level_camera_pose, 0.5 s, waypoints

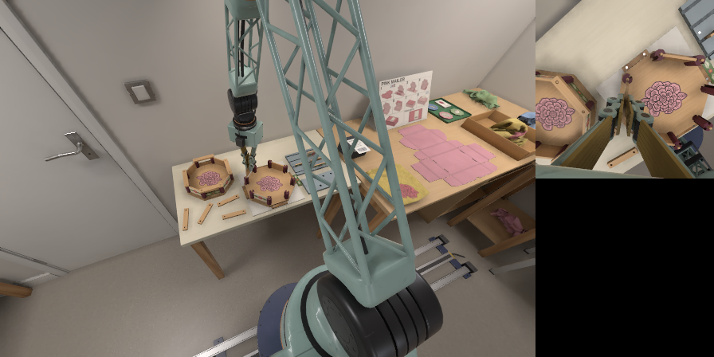R -87 697 645, 0 100 0, 92 0 -40, 5. Camera 807, 0 78 63, 100 0 0
R478674411500600500592500460005

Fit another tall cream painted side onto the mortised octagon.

R478676411500600500592500460000
